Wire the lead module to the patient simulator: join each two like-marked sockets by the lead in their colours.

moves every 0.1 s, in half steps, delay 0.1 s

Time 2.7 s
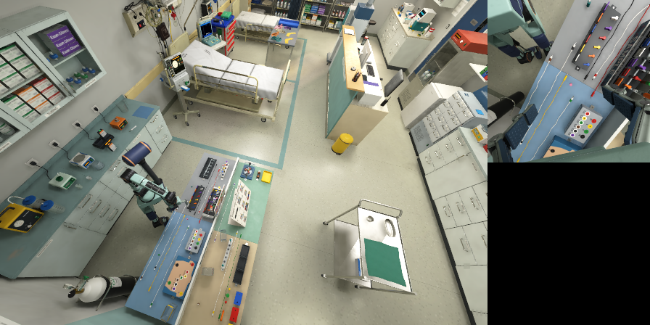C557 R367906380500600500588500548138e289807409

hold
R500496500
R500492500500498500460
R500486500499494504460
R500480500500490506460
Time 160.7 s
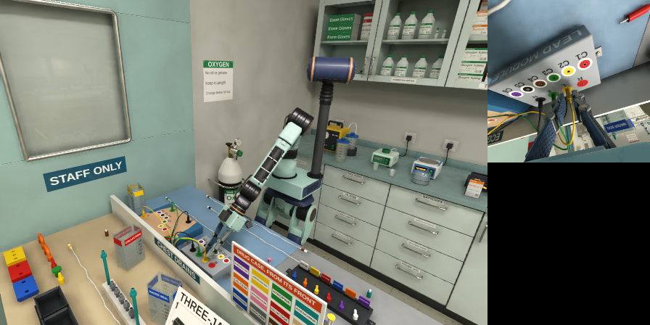C521 R472672462445575463556500417019e559555524

R502496502
R507490505
R512482508504496501500
R512476510506492501509
R515472511510486500500
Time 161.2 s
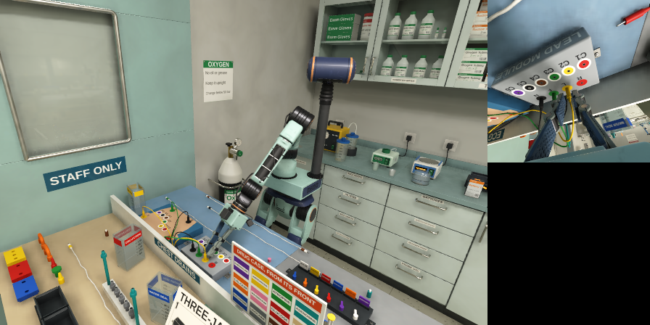C521 R474669463446575463557501418019e560553526

R517468513514482499500
R521472510518478498500
R520476506520474498500
R520482500520470498500
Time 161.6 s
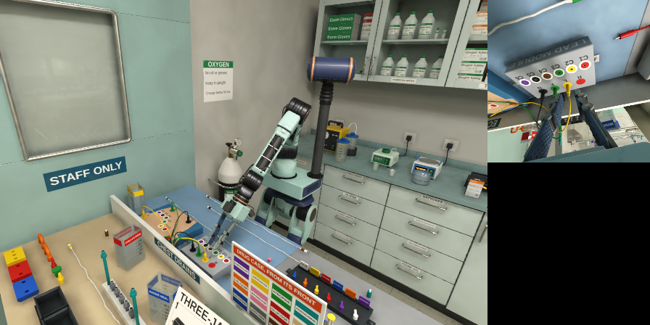C521 R478663465451579464567508426028e557545534

R521488495520470498500
R526494488522470497500
R527500482522470497500
R528504479522470497500
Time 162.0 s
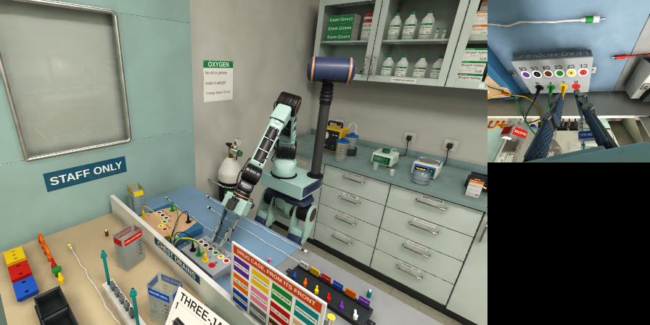C521 R484660464461586468583518448028e545540541

R530506479522470499500
R530506479522470499500
R530506479522470497500
R528506479520470498500
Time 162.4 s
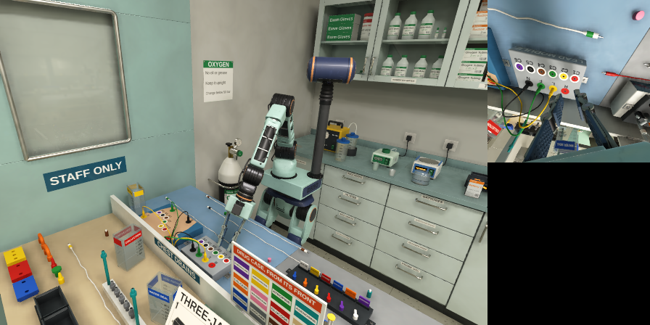C521 R490661459468591475593525472028e540543539

R528508479520470498500
R528506479522472497500
R528506479522472497500
R528504479520470500500
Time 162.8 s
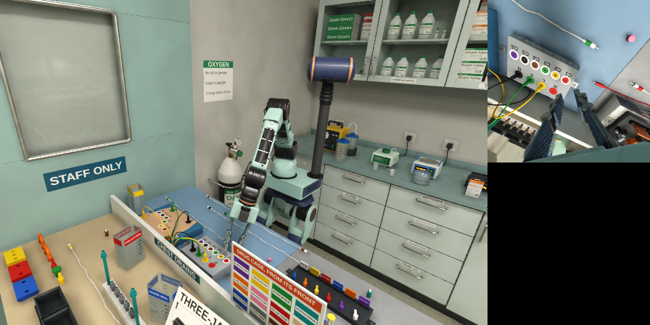C521 R496662455474595482597525495028e537546537

R528504479520470500500
R530506479522470497500
R528506479522470497500
R528506479520470500500
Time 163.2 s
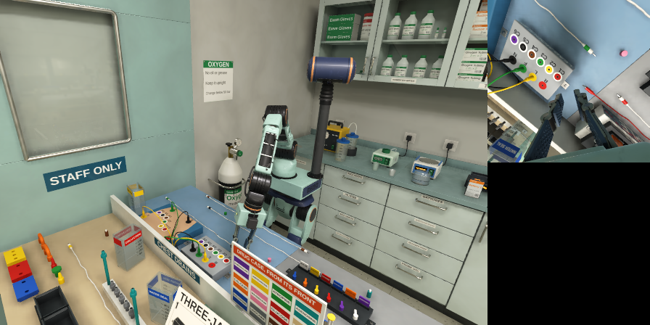C521 R503663450479598494594522524028e535555529

R530506479520472500500
R528506479520472500500
R526506480520470498500
R523510483522470497500
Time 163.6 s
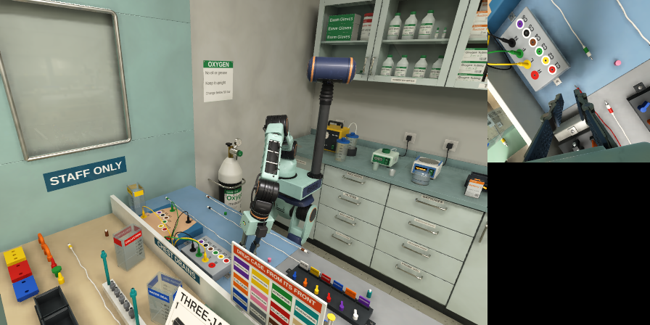C521 R509664446479598504588517545028e536562524

R517516486522472499500
R514524491518472500500
R509528496516474498500
R504526499514480499500
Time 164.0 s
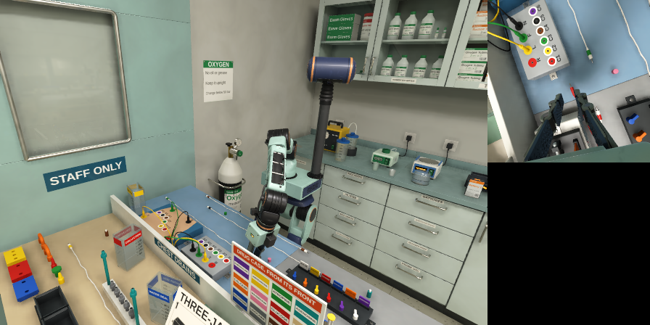C521 R513668443478597515575507565028e538575517

R500526498510486500500
R498520498506492501500
R500512500
R500506500
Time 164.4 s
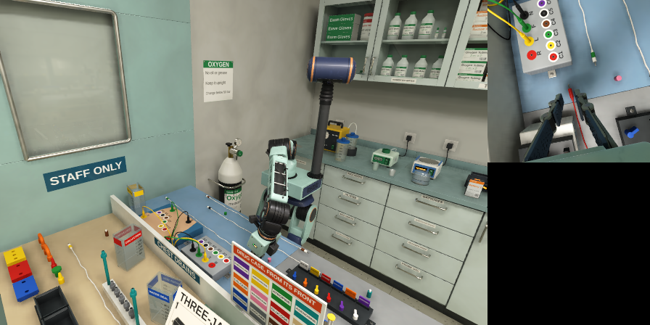C521 R513673443477595521567500574028e540584513

hold
R500500500
hold
R500500500500500500490
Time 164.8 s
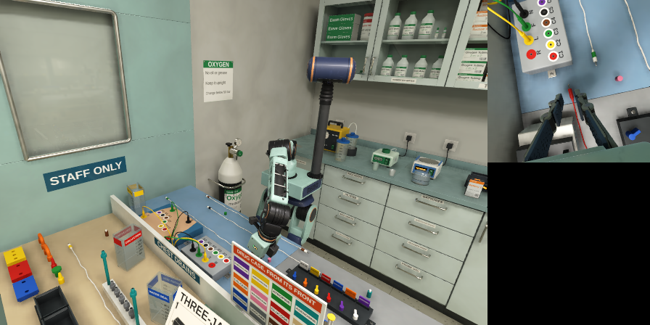C521 R513674443477595521567500574028e540584513

R502510500
R502520502500498500500
R504532501
R504540501500498500500
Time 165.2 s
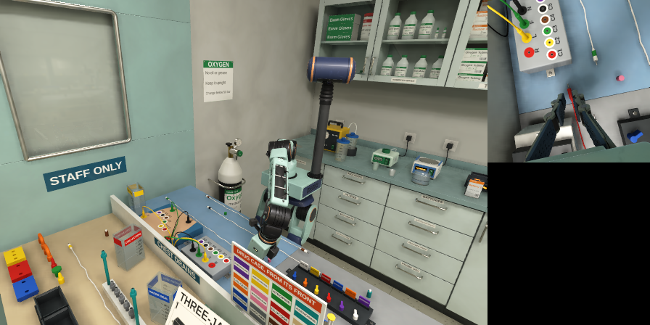C521 R514678443477595520566500575018e540585512

R504540499
R504534499
R502524500
R500516500
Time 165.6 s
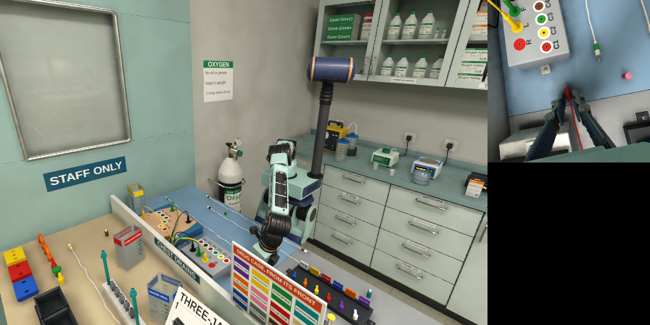C521 R515685443476595521566500575018e540589511

R498510500500500498491
R498510500500500498482
R500510498500500500500
R500510498
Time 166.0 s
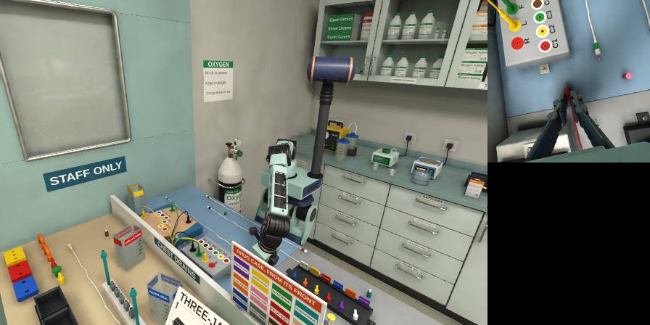C521 R515685443477595520566500575010e540590511

hold
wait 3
R500506498
R500500498
R502488498500502500500
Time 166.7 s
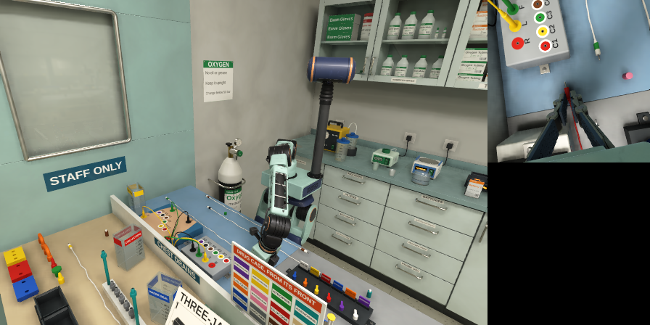C521 R514685443477595521566500575010e540589511

R502472500500506500500
R500456508500512500500
R497450521500516500500
R489450541500518500500
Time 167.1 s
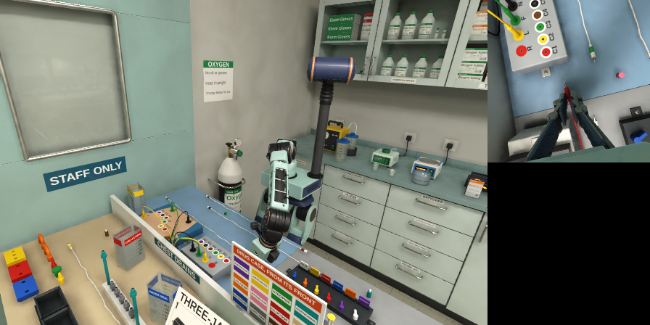C521 R514677445478595522572500570010e539583513

R483454559500518500500
R474462577500514500500
R466470587502508498500
R455478592502504498500
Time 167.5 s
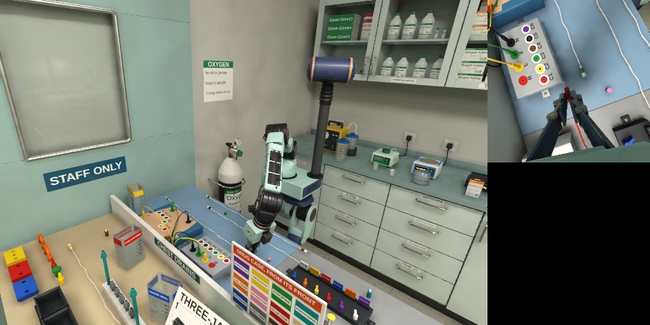C521 R510669458480595523578501562010e536569520

R447484592502502500500
R440490589
R435496584
R430500583
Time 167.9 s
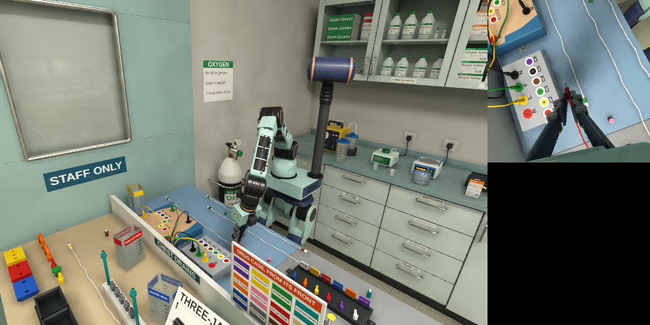C521 R498666478481595524579501562010e531554532

R429500584
R430498581
R428500582
R428500582
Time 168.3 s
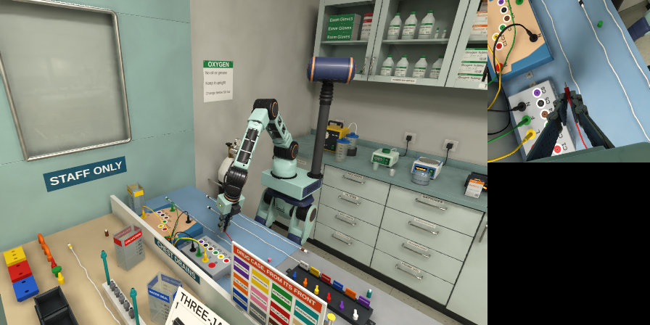C521 R482666496481595524579500561010e525547542

R428500582
R426498582
R430500581
R428500582
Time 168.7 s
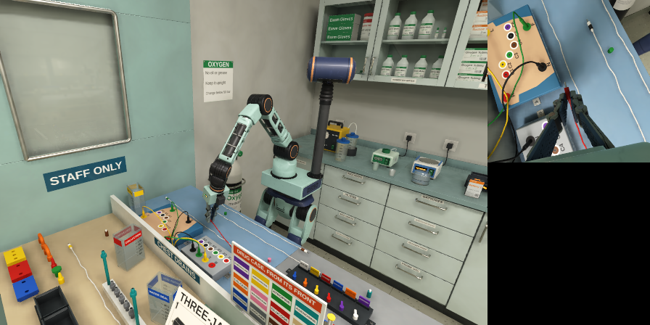C521 R464666516481595524579500561010e517543554

R428500582
R430500581
R433502585
R435506586
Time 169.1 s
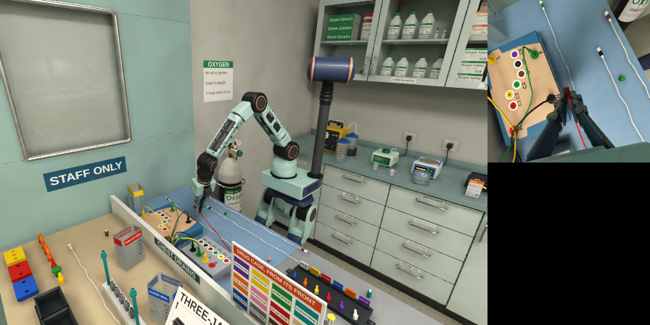C521 R448666534481595524579500561010e511542562

R438510588
R444512588
R447514592
R449516593
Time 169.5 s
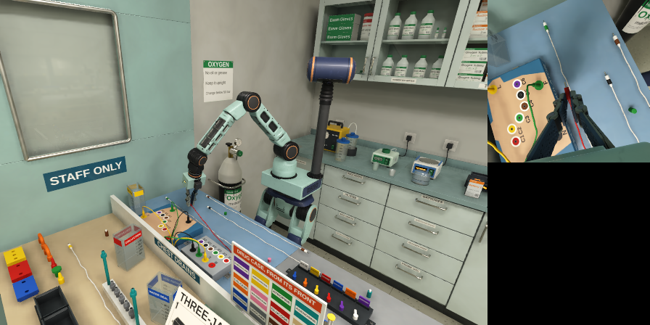C521 R437669551481595524579500561010e507543568

R451518591
R454522586502500502500
R459528581
R465534565
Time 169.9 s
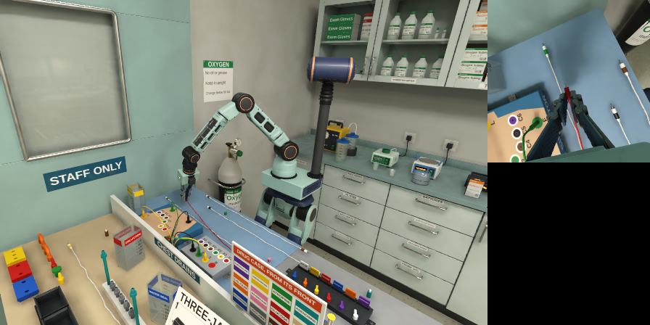C521 R426673571481595524579500561010e500546576

R474538549500500500500
R484538528
R491536514
R497524505
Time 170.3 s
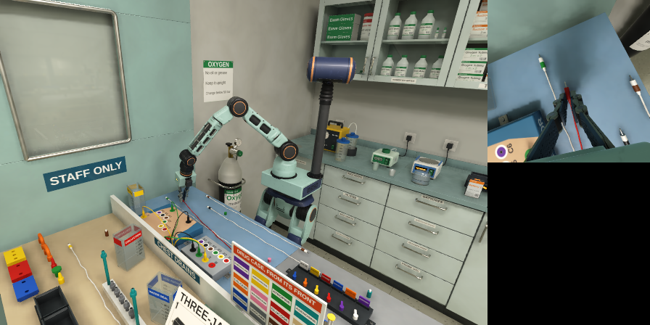C521 R421682580482595524579500561010e494551581

R500512500
R502506500
hold
hold
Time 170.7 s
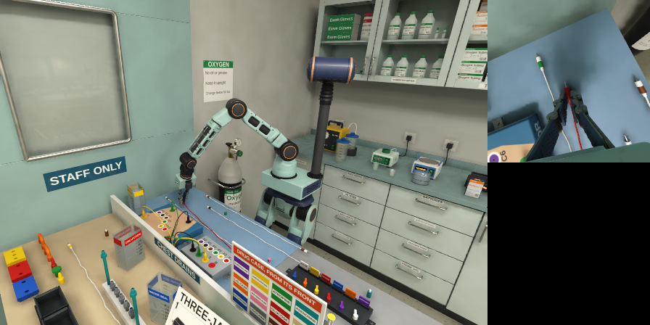C521 R421684581481595525579500561010e492553580

hold
hold
hold
R500498500
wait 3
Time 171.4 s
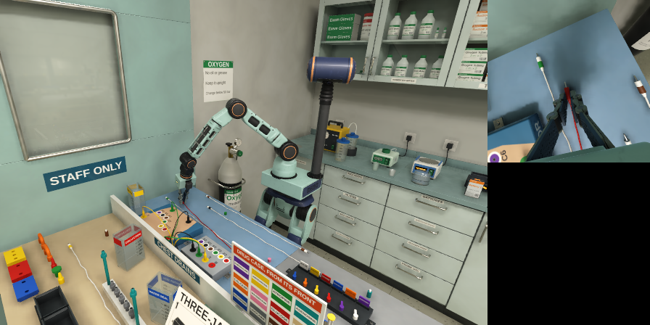C521 R421684581481595525579500561010e492553580

R500500498500500500511
hold
R500500500
hold
hold
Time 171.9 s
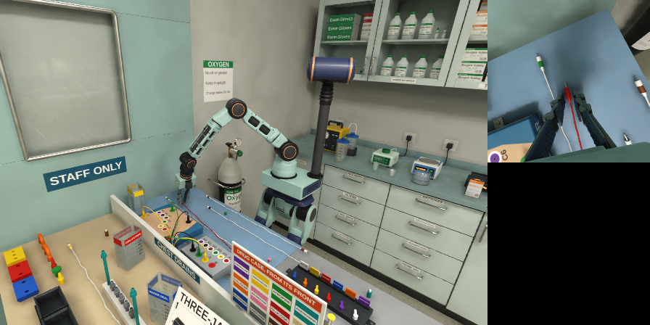C521 R421684580481595525579500561021e492553580

hold
R500496500
R500490500502500502507
R500486500508500506500
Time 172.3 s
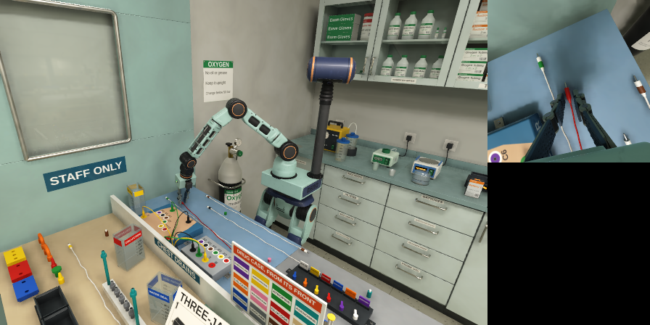C521 R421683581481595525579500561021e492553580

R502484498512500510500
R503482497520500514500
R504482499522500518500
R502482498525500519500
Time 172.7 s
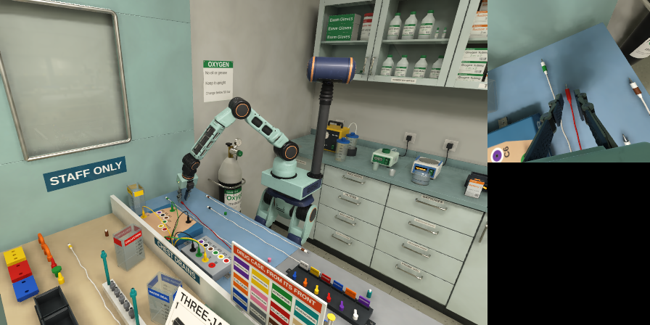C521 R422679580471588537579500561028e498551568

R502484498527500519500
R503486497527500519500
R503484497525500521500
R502486498522500518500
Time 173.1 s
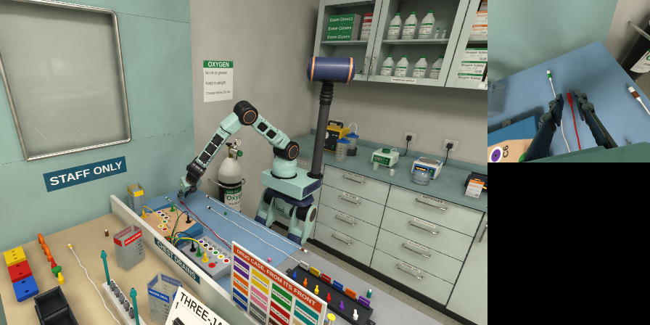C521 R422676580461577551579500562028e503554555

R502488498520500514500
R500492500515500511500
R502496500510500506500
R502498500
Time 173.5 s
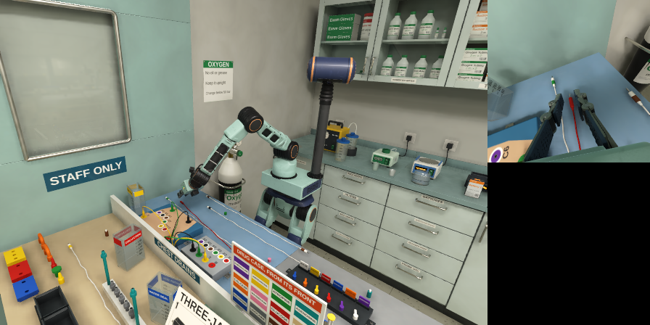C521 R422674580453565560579500562028e509560542

R500498500500500502500
hold
hold
hold
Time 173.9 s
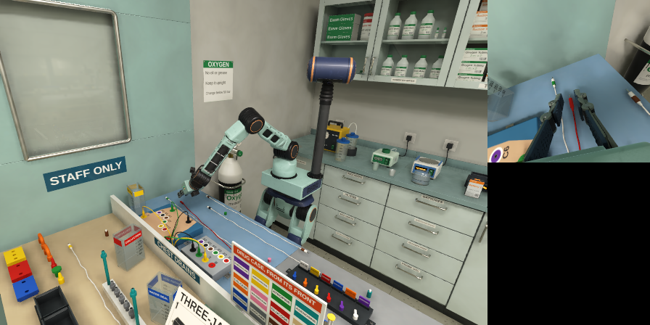C521 R422674580453564560579500562028e510560541

hold
R500502500
R500502502
hold
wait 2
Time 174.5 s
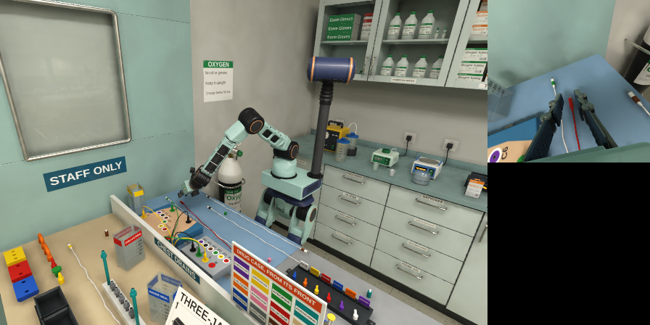C521 R422674580453564560579500562028e510560541

R500510498500500500490
R500520498
R500532498
R498538498
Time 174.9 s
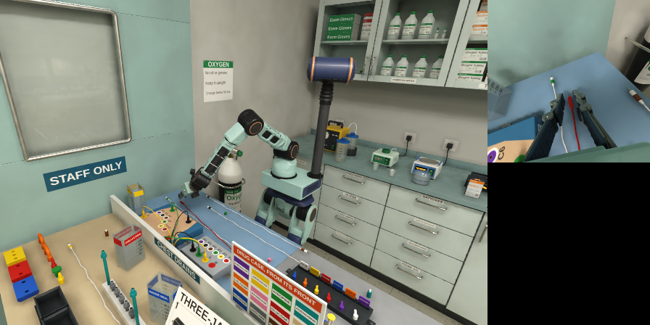C521 R422677580453564560579500562018e509561541

R498536498
R500532500
R500524500
R500514500
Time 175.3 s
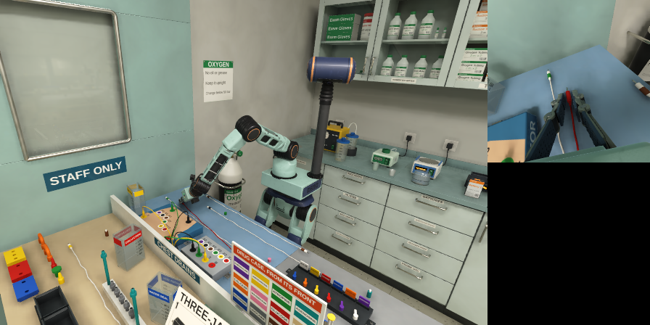C521 R422685580453564560579500561018e507568538

R500506500
hold
R500506500500500498491
R500506500500500498491
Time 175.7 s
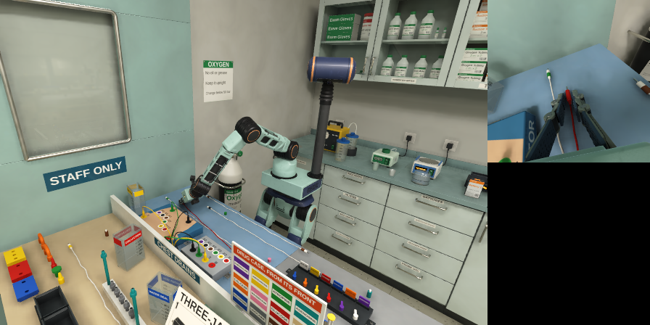C521 R422685580453564561579500562017e506569537

R502506500500500500492
R504504501500500500489
hold
R502504502
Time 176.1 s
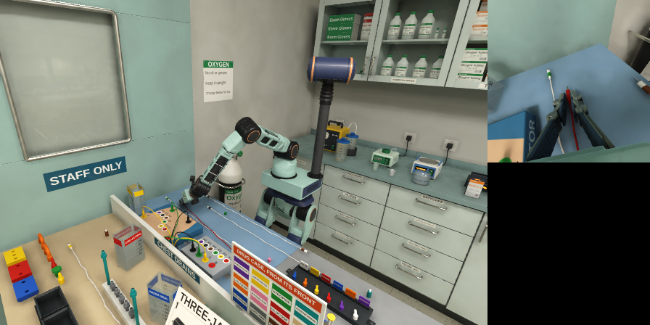C521 R422685580452564561579500562010e506569537

hold
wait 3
R502500500
R504494499
R503480497496502499500
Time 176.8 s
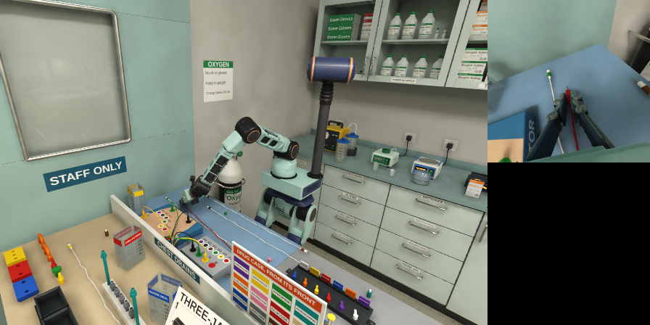C521 R422685580453564560579500562010e506569537

R503466495492504500500
R503456487487508499500
R505450474483512498500
R501450459477514497500
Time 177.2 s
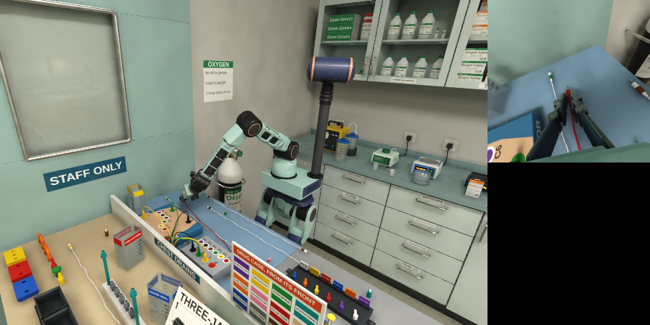C521 R423679578455568558581503559010e508562542

R499452449471516498500
R499456439469518499500
R496460429467520499500
R496464425469520499500
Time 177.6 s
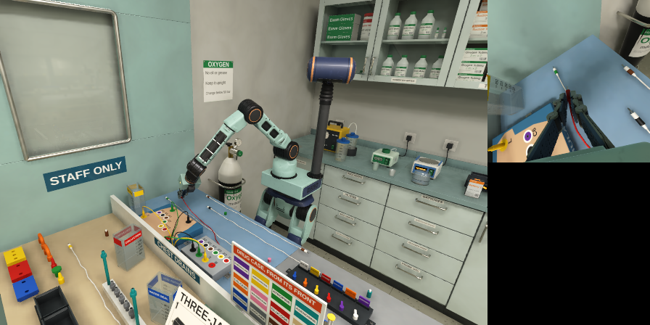C521 R423667565463581546588514545010e509549554

R496466425469518497500
R496466425467518497500
R496464425467518499500
R496464425467518499500
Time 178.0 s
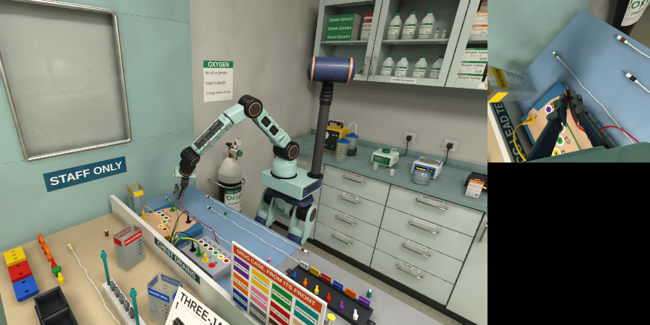C521 R422659548470591530594522527010e508546560

R496466425469518499500
R494464426467518499500
R496464425467518499500
R496464425467516499500
